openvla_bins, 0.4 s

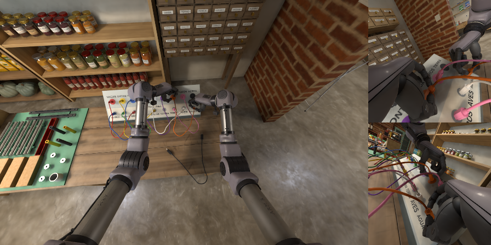R 58 -87 758, -41 42 81, -76 -64 -5, 5, tips 15 32 108, 22 60 110, 5 45 63, -12 43 56, -28 41 50. L -64 -149 738, 41 34 85, -65 76 0, 6, tips 16 -31 109, 22 -59 110, 5 -45 63, -12 -43 56, -28 -40 50. Base. Head 0 63. Camera 1538, 0 -46 -89

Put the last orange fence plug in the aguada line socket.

128 131 118 129 130 129 22 128 128 128 128 128 128 128 127 133 128 126 133 128 127 131 128 132 118 128 126 128 24 128 127 128 128 127 128 128 130 133 128 129 132 128 129 132 128 128 128 128 128
